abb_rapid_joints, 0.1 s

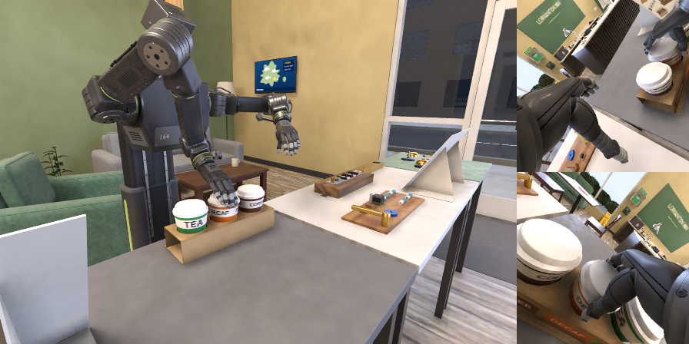R joints 117 -1 -140 137 44 -81 162, 390 -56 110, 21 -1 -98, 96 -19 21, 81, tips 13 -9 103, 18 91 103, 3 90 105, -10 86 103, -24 86 87. L joints 79 79 -79 135 75 -48 20, 427 190 216, 11 -10 -99, -74 66 -14, 81, tips 13 22 97, 18 -101 97, 3 -101 98, -10 -101 95, -23 -98 78. Torso joints 741. Base. Camera 900 -551 387, -60 76 -26, 79 62 0
T_ROB_R: MoveAbsJ [117.4,-1.4,-140.4,137.3,44.4,-80.9,162.3], vmax, fine, tool0;
T_ROB_R: g_MoveTo 80.6;
T_ROB_R: Set_thumb [12.8,-8.9,103.4];
T_ROB_R: Set_index [17.7,91.1,103.4];
T_ROB_R: Set_middle [3.4,90.0,105.4];
T_ROB_R: Set_ring [-10.5,86.4,102.9];
T_ROB_R: Set_little [-23.6,85.5,87.1];
T_ROB_L: MoveAbsJ [78.9,78.6,-78.7,135.4,74.7,-48.4,19.8], vmax, fine, tool0;
T_ROB_L: g_MoveTo 80.6;
T_ROB_L: Set_thumb [13.0,21.9,97.2];
T_ROB_L: Set_index [17.7,-100.8,97.0];
T_ROB_L: Set_middle [2.9,-101.2,98.3];
T_ROB_L: Set_ring [-10.5,-101.4,95.3];
T_ROB_L: Set_little [-23.4,-97.8,78.1];
Set_torso [741.4];
Set_base [0.0,0.0,0.0];

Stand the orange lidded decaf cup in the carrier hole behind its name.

T_ROB_R: MoveAbsJ [117.4,-1.4,-140.4,137.2,44.5,-80.8,162.2], vmax, fine, tool0;
T_ROB_R: Set_thumb [12.9,-8.4,103.6];
T_ROB_R: Set_index [17.7,91.9,102.5];
T_ROB_R: Set_middle [3.4,91.4,104.4];
T_ROB_R: Set_ring [-10.5,87.8,102.9];
T_ROB_R: Set_little [-23.6,87.0,86.6];
T_ROB_L: Set_thumb [12.8,21.4,96.9];
T_ROB_L: Set_middle [2.9,-101.1,98.4];
T_ROB_L: Set_ring [-10.5,-101.5,95.3];
T_ROB_L: Set_little [-23.3,-97.9,78.1];
